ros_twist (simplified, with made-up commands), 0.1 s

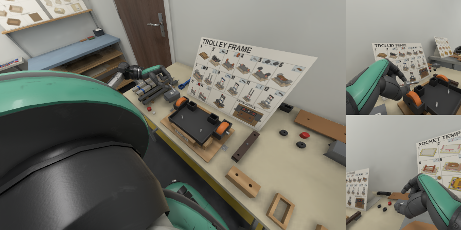R 470 -322 945, 25 84 -47, 90 -2 44, 17, tips 15 24 124, 15 69 126, 7 43 74, -10 40 66, -21 39 60. L 394 428 926, 14 -78 -61, -83 24 -50, 4, tips 16 -33 124, 16 -57 124, 7 -45 62, -10 -43 56, -22 -42 51. Base. Head 47 44. Camera 127 60 1250, 36 52 -77, 72 -68 -12

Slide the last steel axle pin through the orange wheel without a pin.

right_twist: {linear: {x: 0.000, y: 0.000, z: 0.000}, angular: {x: 0.00, y: 0.00, z: 0.00}}
right_gripper: {position: 0.017}
right_thumb: {thumb_x: 0.000, thumb_y: 0.000, thumb_z: 0.000}
right_index: {index_x: 0.000, index_y: 0.000, index_z: 0.000}
right_middle: {middle_x: 0.000, middle_y: 0.000, middle_z: 0.000}
right_ring: {ring_x: 0.000, ring_y: 0.000, ring_z: 0.000}
right_little: {little_x: 0.000, little_y: 0.000, little_z: 0.000}
left_twist: {linear: {x: 0.035, y: 0.096, z: -0.212}, angular: {x: -0.30, y: 0.41, z: 0.52}}
left_gripper: {position: 0.000}
left_thumb: {thumb_x: -0.001, thumb_y: -0.021, thumb_z: -0.015}
left_index: {index_x: 0.005, index_y: 0.016, index_z: -0.015}
left_middle: {middle_x: 0.000, middle_y: 0.000, middle_z: 0.000}
left_ring: {ring_x: 0.000, ring_y: 0.000, ring_z: 0.000}
left_little: {little_x: 0.000, little_y: 0.000, little_z: 0.000}
cmd_vel: {linear: {x: 0.000, y: 0.000}, angular: {z: 0.00}}
head: {pan: 0.00, tilt: 0.00}
